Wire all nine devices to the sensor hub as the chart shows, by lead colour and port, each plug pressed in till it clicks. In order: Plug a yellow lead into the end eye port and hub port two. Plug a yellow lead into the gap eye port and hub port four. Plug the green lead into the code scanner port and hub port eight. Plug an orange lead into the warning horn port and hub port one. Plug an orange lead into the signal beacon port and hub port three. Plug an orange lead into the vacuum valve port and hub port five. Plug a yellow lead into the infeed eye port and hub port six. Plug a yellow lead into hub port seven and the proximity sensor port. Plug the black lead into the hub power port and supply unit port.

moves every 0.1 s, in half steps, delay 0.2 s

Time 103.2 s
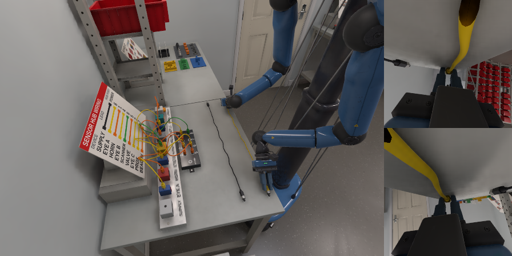C546 R539703509486558580402500482016e614635492 L567703343504557418600500505016e632635364

R496476498 L496478500
R488458497498502504500 L492458501500496504500
R480444496495504509500 L486442503503494512500
R463430491489508515500 L476430504506492520500
R447422489486512521500 L466422503508488523500
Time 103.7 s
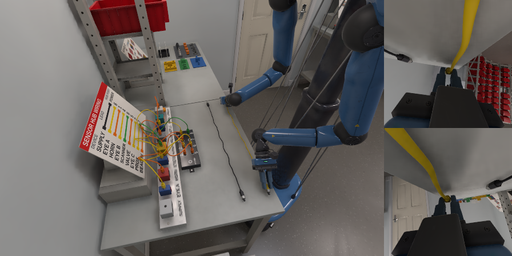C546 R538698509485558580402498483016e615635492 L566698343504558419600501506016e633635364

R433422488484512524500 L458422502508486525500
R424426485482512522500 L450426501509488527500
R418430483482512522500 L446430501510488527500
R414434484482512524500 L444432501510488527500
R414436484482510524500 L444436501510490527500
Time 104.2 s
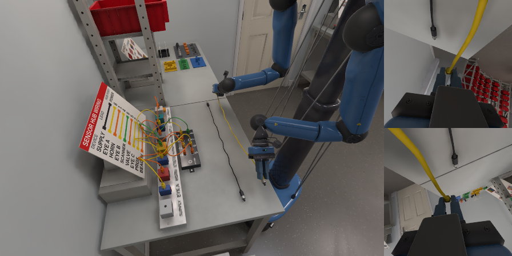C546 R523677506481567572402478495016e610637487 L556677344498565424596523517016e634635366

R412438482480510524500 L442440503512490527500
R410444480480510524500 L440442503513488529500
R406446480478510524500 L440446503513488529500
R406450480476510524500 L438452504515488529500
R406456478476512524500 L436454506517488531500
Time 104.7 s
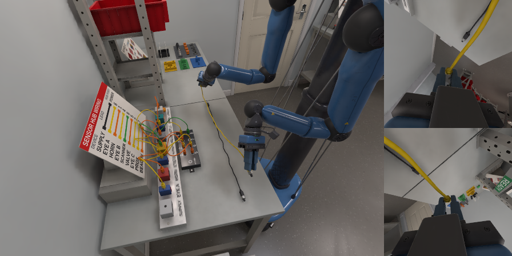C546 R498660500473574562410458511016e589639481 L540660345488572431584544532016e623638371

R408462478474512524500 L438460508519488532500
R412464478474510524500 L441466511519490530500
R418470477472510523500 L443472515519490530500
R422476477472510523500 L445476519521488530500
R428482476472510521500 L446480527523488528500
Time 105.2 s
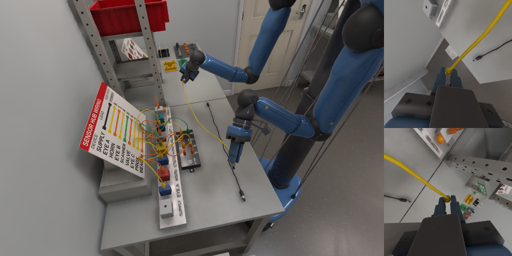C546 R472648494461579547424444532016e566636477 L523648347474577442564559549016e609639374

R431486474472510521500 L449486535522490526500
R435490472470510519500 L450490543524490526500
R443494469469510517500 L451494553526490526500
R451498466469512515500 L456498566526488524500
R459500464467512513500 L459500578528488522500
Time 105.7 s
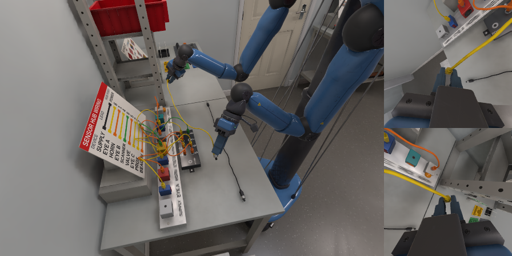C546 R452643487449581529439443555016e553631477 L508643355459579455541561568016e600639375

R470504463467512511500 L462504592530488519500
R478508462469512509500 L465510602530486517500
R486514461470514507500 L471514605530486515500
R492516461470514505500 L476520607529486513500
R499520462472514503500 L478528606527486510500
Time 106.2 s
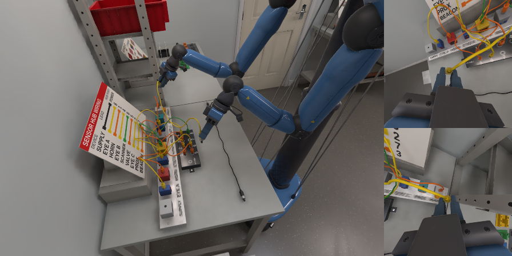C546 R441644477443581511453457577016e547629477 L496644378448580470520546586016e593638378

R503524464474514500500 L481534602527484508500
R505530467474516498500 L485544598529482507500
R505538469472518499500 L488558591531482505500
R506548473472520497500 L489574575531480505500
R506558479476522496500 L491588557528478503500
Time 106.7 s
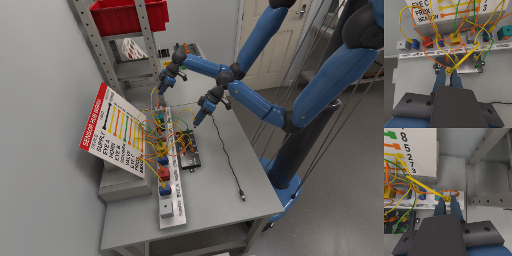C546 R440651467442582498467479592016e549630476 L490653406444581482502523597016e589637383

R505566488482518498500 L495596537520484502500
R501570492488510499500 L500596520514490503500
R502564496494504499500 L501586508
R502556498 L500570502502498500500
R496544500 L498550498
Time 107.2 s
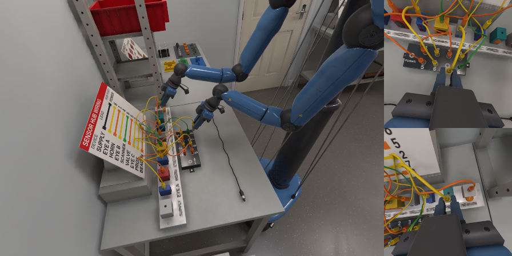C546 R441667462443582491483499598016e553632477 L488677421443582490484501599016e589637385

R490532499 L492534497
R480516498 L482518496
R473506494 L471506495
R473500494 L471500495
R480500496 L480500496
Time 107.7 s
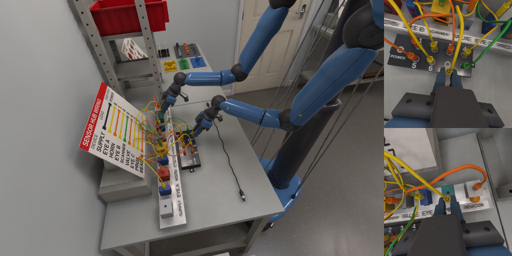C546 R439678462444582490483500599016e551631476 L485689421443582491483500599016e587636386

R488498499 L490498497
R498498500
L502498500
hold
hold
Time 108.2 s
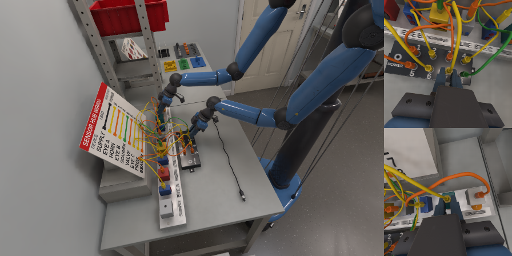C546 R434679461444582490483500599016e547628476 L480690420443582491484500599016e584635387

R502504500 L500506500
R502508500500502500500 L500510498
R502510500 L500510500
R502510500 L502510500
R500512500 L502512500
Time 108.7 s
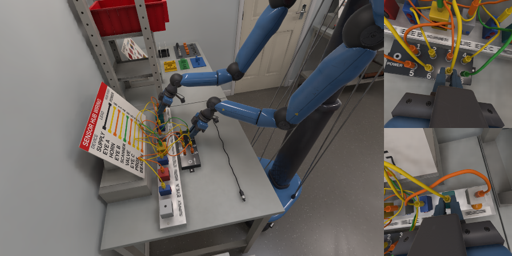C546 R434680461444582491484500599016e547629476 L481691420443582491484500599016e584635387

R500516500 L500516500
R502520500 L500520500
R502526500 L500524500
R500528500 L500528500
R500530500 L500530500
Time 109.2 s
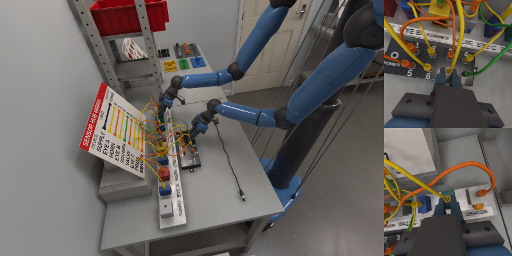C546 R434682461442581491484500599016e547628476 L481693420442581490483500599016e583635387

R500530500 L500524500
R502520500
R502512500 L500512500
R502504500 L500504500
R502502500 L502502500
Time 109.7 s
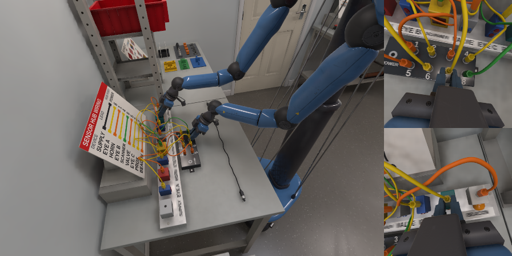C546 R434684461441581491484500599016e547628476 L481695420441580490483500599016e583635387

R502500500
hold
hold
R502500500500500500512 L502502500500500498512
hold
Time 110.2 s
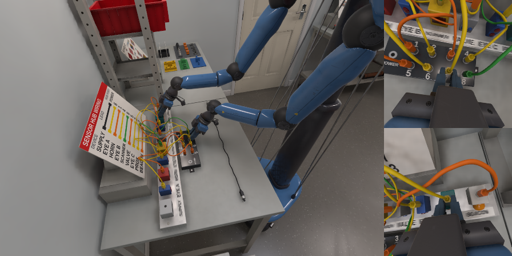C546 R434684461443582491484500599016e547629476 L481695420443582491483500599016e583635387

hold
hold
hold
R500500500
R500496500 L500494500
R504486502 L504484500
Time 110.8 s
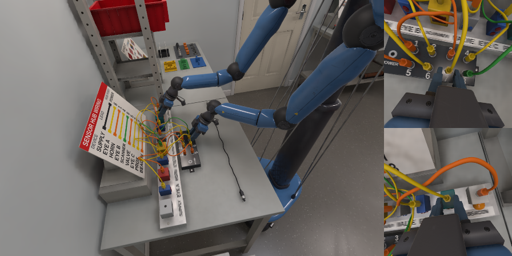C546 R435684461443582491484500599028e547629476 L481695420444582490483500599028e583635387

R508472501 L508470501
R512456501 L512454503
R514442503502498500500 L514438503498502500500
R516432503 L516422503
R516434505508492499500 L518418500492508497500
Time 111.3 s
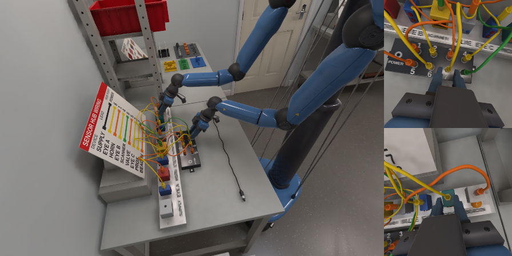C546 R436678461443582491484500599028e549630476 L482689420444582491483500599028e585636386

R517446507520484498500 L516422497481518492500
R519456510526478498500 L515430491475522490500
R523462512528476497500 L520438480473522488500
R532470517530478495500 L527448469473520488500
R542474524530480495500 L532454457473520486500
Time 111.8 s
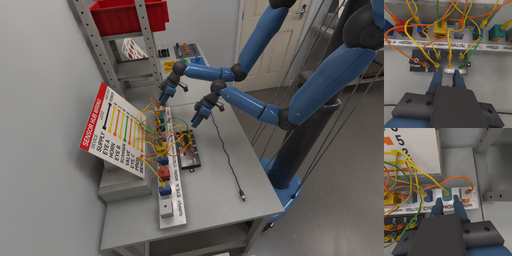C546 R441662463445583495473488595028e551631476 L487667419446583487496512599028e586636387

R553480529530482495500 L539464444472520484500
R561486535530482493500 L546474432472518484500
R568490540531482491500 L551484423472516482500
R572494542531484489500 L553490419472516480500
R574500541531486489500 L553496415474516480500
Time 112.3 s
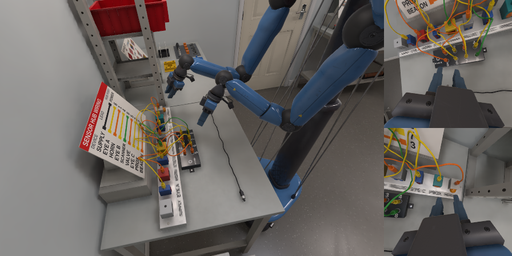C546 R454655470448585508454464581028e558634476 L497656406453585476518536592028e589637384

R576506541529486487500 L555502415474514478500
R576510541529486485500 L555508415474514476500
R574512539531486483500 L553512419476514476500
R572516536531486483500 L551516423478512474500
R567518534528488481500 L548518427478512474500
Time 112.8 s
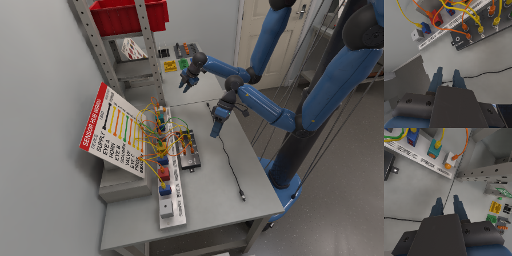C546 R474655482455586526438449560028e573638478 L512655384466586461540551577028e599639378

R565522532528488479500 L546522432478512474500
R561526529528488479500 L542524436479512472500
R557528527526488480500 L539526440479512472500
R553528525526488480500 L535528447481514472500
R548530524526486478500 L534530451481514472500
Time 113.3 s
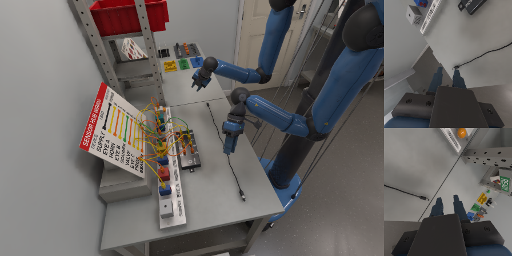C546 R493661491466583544422448536028e587639480 L525661364481583448561552560028e608639374

R544532522524486478500 L532532453481512472500
R538534521524488478500 L528534457483512471500
R534538519524488476500 L522536460485514471500
R528540518524486476500 L519538464485514471500
R522540518522486476500 L517540468485514469500
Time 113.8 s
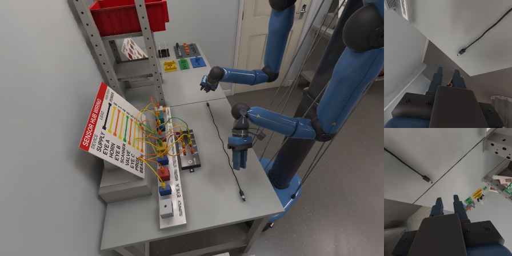C546 R506669498475576560410460514028e596639483 L534670350496576435581540542028e614639373

R516542517522486476500 L514542473485514469500
R511544513522486476500 L510542477487514471500
R507544511522486476500 L506544481487514471500
R505544512520486478500 L505546486488514473500
R503544508516488480500 L501544490490512477500
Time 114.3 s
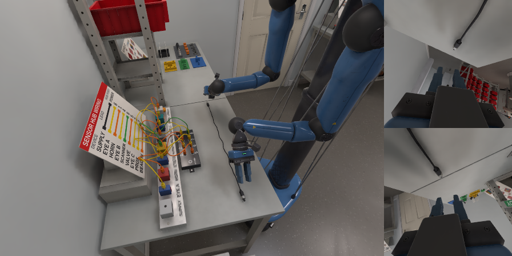C546 R512681502483566573402481495028e597639483 L539681341507566425595519526028e613639373

R500540504512490483500 L501538492494510480500
R498532502507492489500 L500532496497506486500
R500526502 L500526498
R502518502500500500500 L502518500500502500500
hold
